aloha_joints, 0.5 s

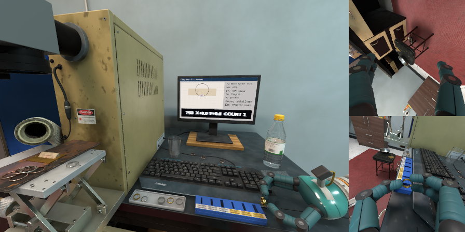R joints 44 94 -116 102 -121 -65 -110, 280 -399 798, 69 65 -31, 72 -64 27, 14, tips 0 -17 130, 12 13 130, -12 16 131. L joints -48 15 -4 98 -25 20 -2, 94 322 613, 82 -8 -57, -41 60 -68, 126, tips 0 75 145, 12 -74 147, -12 -74 147. Torso joints 468. Base. Head -36 12. Camera 183 -55 1072, 79 -58 -21, -59 -81 0
[-0.842, 0.259, -0.069, 1.716, -0.432, 0.355, -0.031, 1.00, 0.000, 0.075, 0.145, 0.012, -0.074, 0.147, -0.012, -0.074, 0.147, 0.767, 1.641, -2.017, 1.774, -2.110, -1.137, -1.915, 0.11, 0.000, -0.017, 0.130, 0.012, 0.013, 0.130, -0.012, 0.016, 0.131, 0.468, 0.000, 0.000, 0.000, -0.629, 0.208]

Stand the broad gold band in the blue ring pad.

[-0.842, 0.259, -0.069, 1.716, -0.432, 0.355, -0.031, 1.00, 0.000, 0.075, 0.145, 0.012, -0.074, 0.147, -0.012, -0.074, 0.147, 0.763, 1.631, -2.015, 1.767, -2.102, -1.135, -1.920, 0.00, 0.000, -0.014, 0.129, 0.012, 0.013, 0.130, -0.012, 0.012, 0.129, 0.468, 0.000, 0.000, 0.000, -0.629, 0.209]
